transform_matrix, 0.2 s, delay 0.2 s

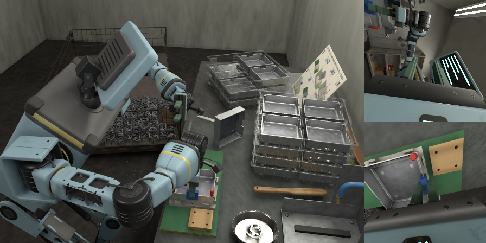R 517 -63 81, 0 -2 -100, 4 -100 2, 13. L 409 181 243, 4 -95 31, -2 31 95, 40. Base. Camera 661 -1001 989, -16 82 -54, 98 19 0
right matrix: 0.999 0.045 -0.002 0.517 0.045 -0.999 -0.020 -0.063 -0.003 0.020 -1.000 0.081; gripper: 0.013
left matrix: 0.999 -0.025 0.039 0.409 0.045 0.307 -0.951 0.181 0.012 0.951 0.308 0.243; gripper: 0.040
base: 0.000 0.000 0.000

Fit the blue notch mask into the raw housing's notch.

right matrix: 0.999 0.045 -0.006 0.518 0.045 -0.999 -0.011 -0.063 -0.007 0.011 -1.000 0.077; gripper: 0.034
